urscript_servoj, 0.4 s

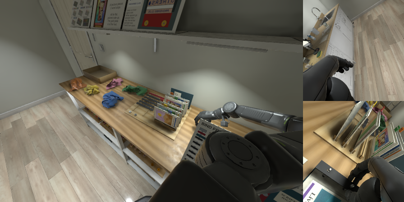R joints 89 129 -117 99 124 -39 -66, 140 -604 54, 0 -1 -100, 98 20 0, 18, tips 15 30 124, 24 63 125, 6 63 126, -10 43 56, -22 42 51. L joints 100 93 -60 141 83 -106 70, 276 380 343, 0 0 -100, -87 -50 0, 96, tips 15 12 123, 21 -106 124, 4 -106 125, -13 -107 122, -28 -104 102. Torso joints 374. Base. Head -43 39. Camera 51 -59 618, 57 -53 -62, -68 -73 0
servoj([1.5547, 2.2505, -2.0402, 1.7236, 2.1713, -0.6838, -1.1581]) # right
rq_move(208) # right
set_thumb([0.015, 0.030, 0.124]) # right
set_index([0.024, 0.063, 0.125]) # right
set_middle([0.006, 0.063, 0.126]) # right
set_ring([-0.010, 0.043, 0.056]) # right
set_little([-0.022, 0.042, 0.051]) # right
servoj([1.7398, 1.6295, -1.0538, 2.4535, 1.4546, -1.8440, 1.2301]) # left
rq_move(0) # left
set_thumb([0.015, 0.012, 0.123]) # left
set_index([0.021, -0.106, 0.124]) # left
set_middle([0.004, -0.106, 0.125]) # left
set_ring([-0.013, -0.107, 0.122]) # left
set_little([-0.028, -0.104, 0.102]) # left
set_torso([0.374])
set_base([0.000, 0.000, 0.0000])
set_head([-0.7532, 0.6726])

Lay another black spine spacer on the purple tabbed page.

servoj([1.6029, 2.2318, -2.1139, 1.6911, 2.1750, -0.6572, -1.1913]) # right
rq_move(248) # right
set_thumb([0.015, 0.038, 0.122]) # right
set_index([0.023, 0.059, 0.124]) # right
set_middle([0.006, 0.058, 0.124]) # right
set_ring([-0.011, 0.043, 0.056]) # right
set_little([-0.021, 0.041, 0.051]) # right
set_base([0.000, 0.000, -0.0001])
set_head([-0.7506, 0.6718])
